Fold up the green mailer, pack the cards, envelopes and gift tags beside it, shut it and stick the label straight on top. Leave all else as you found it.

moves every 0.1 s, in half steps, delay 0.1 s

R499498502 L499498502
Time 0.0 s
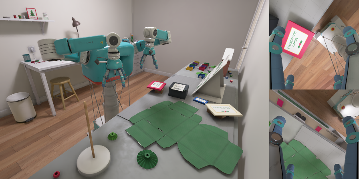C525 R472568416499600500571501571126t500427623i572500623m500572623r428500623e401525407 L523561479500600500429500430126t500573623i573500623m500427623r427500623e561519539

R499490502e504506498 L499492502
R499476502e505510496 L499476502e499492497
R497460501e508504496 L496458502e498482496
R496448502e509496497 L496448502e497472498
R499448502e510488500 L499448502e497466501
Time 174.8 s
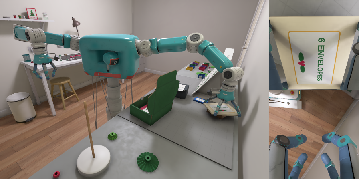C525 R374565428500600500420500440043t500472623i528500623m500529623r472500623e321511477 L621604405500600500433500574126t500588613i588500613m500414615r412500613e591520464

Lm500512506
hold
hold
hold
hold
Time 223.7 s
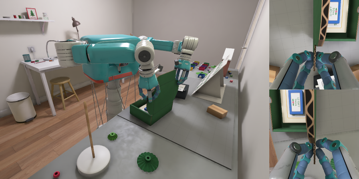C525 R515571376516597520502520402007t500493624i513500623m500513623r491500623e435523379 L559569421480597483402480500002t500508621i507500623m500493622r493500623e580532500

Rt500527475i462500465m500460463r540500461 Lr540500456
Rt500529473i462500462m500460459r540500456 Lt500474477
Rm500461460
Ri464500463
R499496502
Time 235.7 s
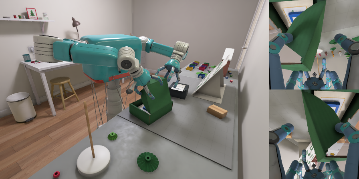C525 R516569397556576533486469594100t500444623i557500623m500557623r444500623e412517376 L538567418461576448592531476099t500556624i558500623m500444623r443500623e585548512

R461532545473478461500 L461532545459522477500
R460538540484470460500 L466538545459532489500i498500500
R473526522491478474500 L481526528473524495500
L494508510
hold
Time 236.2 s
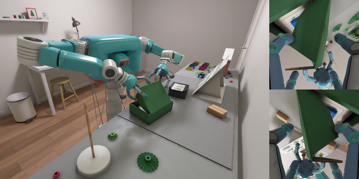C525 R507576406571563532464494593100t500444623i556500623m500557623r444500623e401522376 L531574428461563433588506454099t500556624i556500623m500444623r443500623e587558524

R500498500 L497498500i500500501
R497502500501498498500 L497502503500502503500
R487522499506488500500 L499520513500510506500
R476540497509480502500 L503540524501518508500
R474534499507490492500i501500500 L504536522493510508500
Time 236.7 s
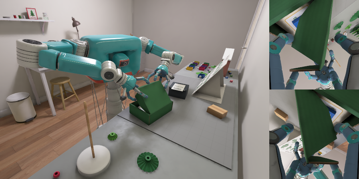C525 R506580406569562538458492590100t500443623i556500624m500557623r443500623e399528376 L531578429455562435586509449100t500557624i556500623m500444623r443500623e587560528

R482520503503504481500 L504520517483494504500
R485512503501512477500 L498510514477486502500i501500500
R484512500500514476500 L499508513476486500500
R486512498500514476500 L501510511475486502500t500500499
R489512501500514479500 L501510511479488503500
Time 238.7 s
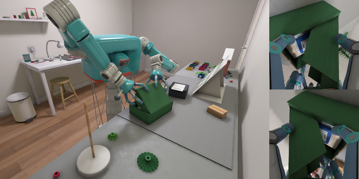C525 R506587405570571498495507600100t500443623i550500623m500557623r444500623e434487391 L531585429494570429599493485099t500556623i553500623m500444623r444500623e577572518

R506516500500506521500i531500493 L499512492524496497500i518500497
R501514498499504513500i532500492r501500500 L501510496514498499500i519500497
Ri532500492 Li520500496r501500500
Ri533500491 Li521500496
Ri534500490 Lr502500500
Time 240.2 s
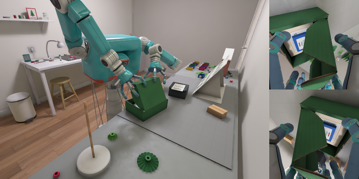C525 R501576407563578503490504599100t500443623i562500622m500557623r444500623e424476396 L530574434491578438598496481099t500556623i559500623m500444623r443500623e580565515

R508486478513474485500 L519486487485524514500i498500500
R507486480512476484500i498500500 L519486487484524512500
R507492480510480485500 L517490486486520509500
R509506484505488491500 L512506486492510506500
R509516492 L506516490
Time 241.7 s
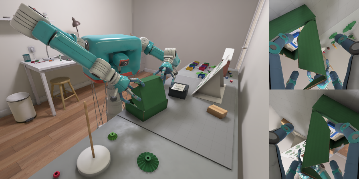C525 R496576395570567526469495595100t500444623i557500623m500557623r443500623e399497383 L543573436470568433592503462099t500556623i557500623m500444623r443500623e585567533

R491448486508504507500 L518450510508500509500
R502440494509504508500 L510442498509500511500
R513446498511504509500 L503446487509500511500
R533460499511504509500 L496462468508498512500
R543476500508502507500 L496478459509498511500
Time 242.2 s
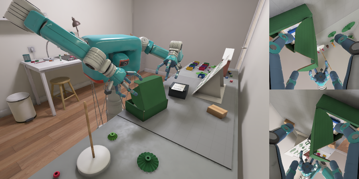C525 R496563391566569529473486595100t500444623i557500623m500557623r443500623e400489387 L546561436464569438592514462099t500556623i557500623m500444623r443500623e587560527

R528488501506502502500 L497490473
R507496501 L498496493502500501500
hold
L499498502
R502502507 L496500499
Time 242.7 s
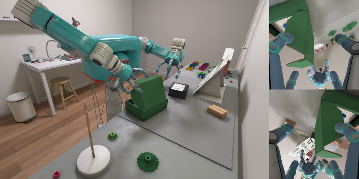C525 R501561391565570530475482595100t500444623i557500623m500557623r443500623e404489387 L546560431461570440591519463099t500556623i557500623m500444623r443500623e586558523

R509510521497498500500 L478510494498502499500
R514518533500500503500 L465518491502500501500
R514518530512510508500 L471520491508490512500
R511516520526518512500 L478514492516482522500
R510514516531522516500 L482512493519480527500
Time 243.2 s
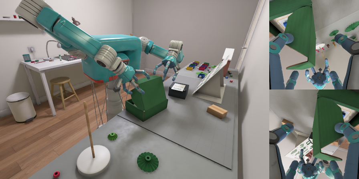C525 R504566397564570531480476595100t500444623i557500623m500557623r443500623e410488386 L540564429460570441591525468099t500556623i557500623m500444623r443500623e584561520

R509510514530520518500 L485508493519482524500
R513502506522512514500 L494504489516490519500
R514496499518506510500 L499496486511496515500
R514494496513504509500 L502492486511498512500
R515494497512502508500i499500501 L502492486511498512500
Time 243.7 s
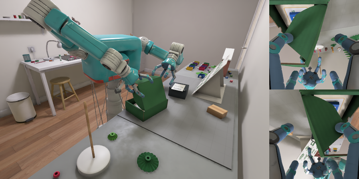C525 R507567398559571539496454589100t500444623i558500623m500557623r443500623e416489386 L538566426453570447587546483099t500556623i558500623m500444623r443500623e582561515

R515494497512502508500 L502494486509498511500
R514494496512500508500i498500501 L502494486511498509500i498500501
R513494498509500508500 L502494486509498508500
R511494499508502507500i497500500 L499496489506498508500i497500501
R505496504502502501500 L495498496502500501500
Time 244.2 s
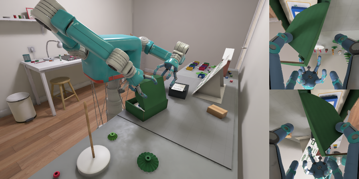C525 R511567397554571546501446584100t500444623i558500623m500557623r443500623e422490386 L539565422447571453583555489099t500556623i559500623m500444623r443500623e580560510

R498498509497500497500i496500500 L493498502497500497500i496500500
R496498510494500495500 L489498504494500495500
R499498510495500493500 L490500505
R499498507 L495498503497498497500
hold
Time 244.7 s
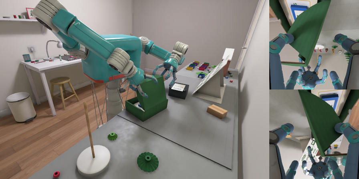C525 R511567399556570544499448585100t500444623i557500623m500557623r443500623e421490386 L537565422449571451584553488099t500556623i556500623m500444623r443500623e580560511

hold
R490506518480498496500i497500501 L482506511492504482500
R481514534460496492500 L468514522485506463500
R475516544452494488500 L462518528481506455500
R477520541454494489500 L464518527483506456500
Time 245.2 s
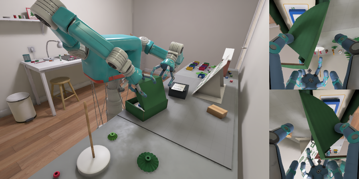C525 R509569403558575531495465593100t500444623i556500623m500557623r443500623e420483390 L533567425461575447592536482099t500556623i556500623m500444623r443500623e581559512

R481522534464496490500 L470520522486506464500
R484524528471496491500i499500500 L476522522487506473500i498500501
R483526525475494489500 L477524520486506477500
R483526525475494489500 L479526519486506480500
R485530524475494489500i499500500 L479528519486506477500
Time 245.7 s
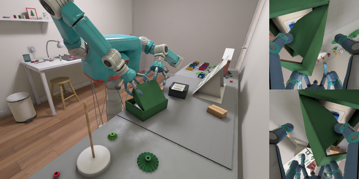C525 R504576411565575512488495599100t500444623i556500623m500557623r443500623e426478395 L527574431480576438597505474099t500556623i558500623m500444623r443500623e581562514

R486530522477496490500 L480528517486506477500
R491520513484498494500i499500500 L486518509491504486500
L495504503
Li496500500
Ri499500500
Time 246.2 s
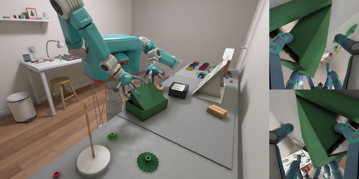C525 R502581414568573503485510598100t500444623i557500623m500557623r443500623e432478397 L524579434487573433595491471099t500556623i558500623m500444623r443500623e581564515

Li495500500
R500498500501500498500 L500498500
R497504497509498502500m500499500 L505504504503502508500
R494510492517496504500 L510510506507504517500
R494514489522496506500 L513514506509504521500
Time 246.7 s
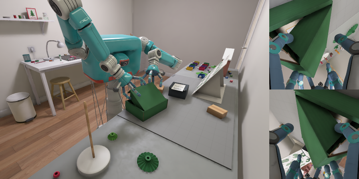C525 R501581414567574508484505599100t500444623i556500623m500557623r443500623e428481393 L524580434483573434595495470099t500556623i556500623m500444623r443500623e581565518

R491514489520496504500 L510514506507504519500i498500501
R490510494511504491500 L508510509492496512500i499500501
R487504497501514477500 L505506512479486503500i500500501
R484502500496518470500m500496500e462554467 L501504517472482502500i501500500
R483504498496518470500e455570464 L501504517470482501500
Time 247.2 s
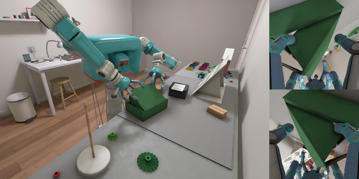C525 R499584412574567512488496599102t500444623i556500623m500559623r443500623e418493384 L527582436478567429596504474100t500556623i554500624m500443623r443500623e581573528

R481506497496516470500i501500500e446586464 L503506515469484502500i502500500
R483506496498516469500m500496501e445592468 L503506515469484502500i502500500
R485508495499516467500i504500500m500496501 L501506514469486502500i503500500
R490508496498514472500i507500500m500496501 L499506510472488502500e418590558
R501508498498506493500i511500500 L500506500493494499500i506500499e433568519
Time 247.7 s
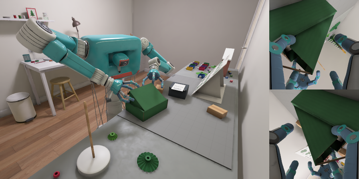C525 R495585411590544498502499600101t500444623i548500623m500558623r443500623e406513377 L528583440488543411599500487100t500556623i551500624m500443623r443500623e569590544

R513510501498498514500i514500500 L499508489515500497500i508500499
R517510502499494526500i516500499 L497508482528506495500i511500499
R520510501498492530500i518500499 L496508483529506494500i512500499
R521512503498492530500i521500498 L496508483529508494500i513500498
R519512503499494528500i522500497 L496510483531508495500i514500498
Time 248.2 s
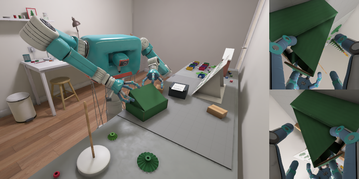C525 R497586411582558500499502600098t500444623i547500624m500555623r443500623e416501380 L527584438489557418599498486100t500556623i550500624m500443623r443500623e571587532

R519514503499498526500i524500497m500500501 L497510485528504495500i515500498
R517514502497502524500i525500496 L498512487526498494500i516500498
R516516500497504524500i527500495 L498512490526496494500i516500498
R514516502499504523500i528500495m500499500 L498512490524496494500i518500498
R510514501501504514500i529500494m500499500 L500510494515498497500i519500497
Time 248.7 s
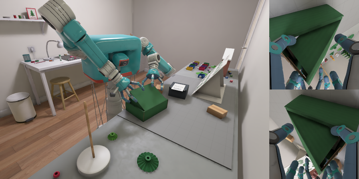C525 R500587412566575499498504600100t500444623i549500623m500556624r443500623e431486391 L526586435492575434599497485100t500556623i551500623m500443623r443500623e571580517

Ri530500494 Li520500497
Ri531500493 L500508500i521500497
Ri532500493 Li522500496
Ri533500492 Li523500496
R500514500i533500492m500499500e493526481
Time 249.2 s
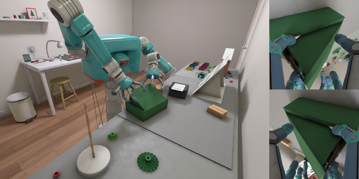C525 R500587412562578498498504600100t500444623i551500623m500557623r443500623e433485392 L526586434493578437599496485100t500556623i552500623m500443623r443500623e571579516

Ri534500491e481540467 Li524500495
R500514500501502498500e473550461 Li525500495
Ri535500490e469556460 Li526500494
Re466560460 Li526500494
Ri536500490e466562463 Li527500494
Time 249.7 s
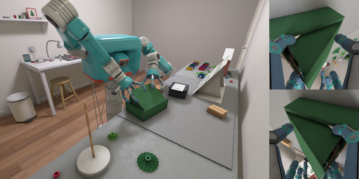C525 R501587412562578497498505600100t500444623i552500623m500557623r443500623e427492386 L526586434493577437599496485100t500556623i553500623m500443623r443500623e571579516

Rm500499501e465566464 Li528500493
Ri536500489e464568466
Re467572468 Li529500493
Ri537500488e465574470 Li530500492
R497516500503502500500e467576474 Li530500492
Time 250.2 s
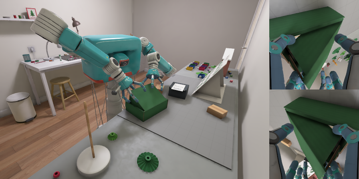C525 R501587412562578497498505600100t500444623i552500623m500557623r443500623e418505379 L526586434493577437599496485100t500556623i554500624m500443623r443500623e571579516

Ri537500488e469576478 Li530500491e503500505
Re469578481 Li531500491
Re473578485
R497516500503502503500i538500487e482566490 L500512503506500500500i532500490
R502520501499500513500m500498500e511536496 L498518499515502495500
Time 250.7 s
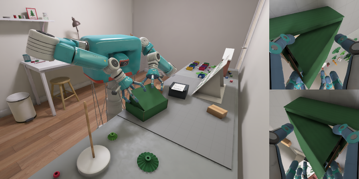C525 R501587412562578497498505600100t500444623i552500623m500557623r443500623e411520375 L526586434493578437599496485100t500556623i554500623m500443623r443500623e571578515

R505524504496496526500i539500487 L497522495526506491500i532500490
R507526504495496533500 L495524493533506489500
R506528505495496533500 L495524493533506489500i533500489
R506528505495494533500i540500486 L494526495533508489500i534500489e495458456
R503528505497494531500 L495524496535508490500e501446459
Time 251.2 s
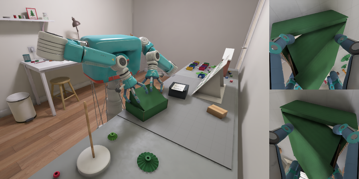C525 R503590413542591495492509599100t500444623i553500623m500557623r443500623e426515378 L525588432498590457597492479100t500556623i555500623m500443623r443500623e570569502

R500524503498496530500 L500520500532506493500i533500489m500501500e503446466
R496520499501496530500 L502516504530504496500e504452471
R498512499502496525500i512500496 L503506503527504497500i495500502e502450473
R496504499502496523500t500502501i486500508m500496501r503500501 L505498504525506498500t500493501i476500510m500510501r511500501e501448474
R483500496501494517500t500506501i474500511m500491501r510500501 L507496517517506496500t500492501i471500511m500512501r512500501e512456492
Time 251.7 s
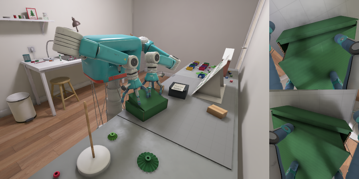C525 R502593413517598495484507598100t500444623i585500614m500558623r441500623e436513381 L525592433502599483596494472100t500556623i581500616m500442623r443500623e570555494

R468500494499492513500t500509500i471500510m500487500r516500501 L509496532510508495500t500492501i477500507m500513501r514500501e522466508
R459502496500486516500t500509500i476500506m500486500r518500501 L509498542514514499500t500494500i484500503m500514500r515500500e519474511
R456504499501480520500t500507500i483500503m500487500r517500501 L509500545520520501500t500496500i489500502m500512500r513500500e516476512
R457510500504476517500t500505500i489500501m500489500r515500500 L509506542516524503500t500494499i490500500m500511499r510500499e518478516
R460514500506478511500t500490500i503500498m500512500r492500500 L504512538510522504500t500511500i504500498m500488500r487500500e518490519
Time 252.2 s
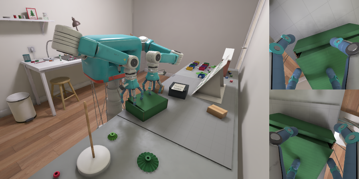C525 R493594411503600497471504596076t500454624i552500626m500544624r453500624e432512380 L527592442502600497591497459076t500546624i551500626m500456624r458500623e575548497

R475518502r486500499 L500516524
R492516501502496501500r483500499 L501514508502504501500
R500510503r486500499 L500508500t500504499m500493499
Rm500502499r486500498 Lr496500499
R503508503r486500499 L500502500r495500499
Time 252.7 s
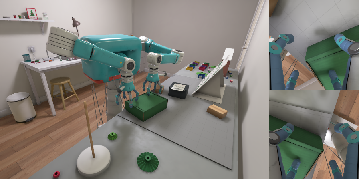C525 R489596411502600500464501593099t500444623i556500623m500556624r447500623e430513379 L528595446500600499588500452099t500557623i556500624m500444624r447500623e577548499

Rr487500499 L500502500
R502500501 L500496500r494500500
R496476499 L500470503r495500500
R494454498r496500500 L502450504r498500500
R496460499r505500501 L500460506r501500500
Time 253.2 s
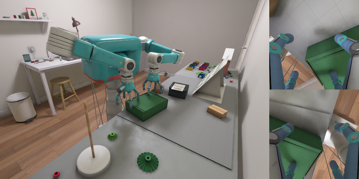C525 R488593411501600500464500593099t500444623i557500623m500557623r434500622e428511379 L528591446500600500588500452100t500556623i556500624m500443623r441500623e578546498

Rr509500501 Lr502500500
R500496500
hold
Rt500503500i496500500m500495500r505500500 L499492504t500495500i496500499m500504499r506500500
R503488503501500498500t500510500i489500500m500488500r512500500 L504470514t500488500i489500499m500511499r513500500e510464506
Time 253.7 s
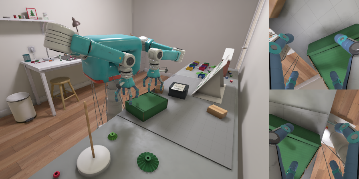C525 R488590411500600500464500593099t500444623i556500623m500556623r442500623e428510379 L528588447500600500588500452100t500556623i556500624m500443623r443500623e578545498

R510480504504500495500i489500500m500488500r513500500 L511450530t500489500i489500500m500512500r513500500e523446520
R516470503507500495500t500508500i489500500m500488500r513500500 L523444559t500492500i488500500m500513500r513500500
R516466503507500495500t500505500i488500500m500488500r512500500 L533450584t500496500i488500500m500513500r512500500
R517464504505500497500t500504500i488500500m500488500r512500500e497484503 L541460596t500497500i488500500m500512500r512500500
R517464504505500497500t500505500i488500500m500488500r512500500e502486504 L542468598t500496500i488500500m500512500r512500500
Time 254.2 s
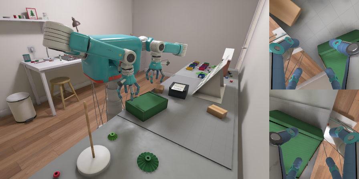C525 R491584411503600505464497593072t500455624i542500623m500540623r458500623e427508380 L534577461500600499588500452071t500544623i541500623m500460623r460500623e587534512

R517464504507500495500t500509500i488500500m500488500r512500500e502488504 L544470599t500489500i490500500m500510500r507500500
R516466503505500494500t500512500i487500500m500488500r512500500 L541470596t500488500i495500500m500505500r505500500
R514472502505500494500t500512500i489500500m500490500r511500500 L534474583t500489500i496500500m500504500r504500500
R510478504505500497500t500513500i494500500m500495500r505500500 L526480562t500492498i485500496m500515496r516500496
R504488501t500511500i496500500m500496500r505500500 L515488532t500497500i498500500m500502500r502500500
